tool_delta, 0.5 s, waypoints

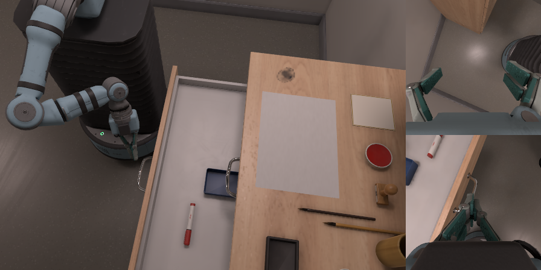R -214 1003 404, 12 84 -52, -98 1 -22, 0. L 171 914 1044, 12 97 -22, -95 5 -30, 120. Camera 1108, 1 90 43, 100 -1 0

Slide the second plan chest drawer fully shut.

R448526558488501517500 L500500500
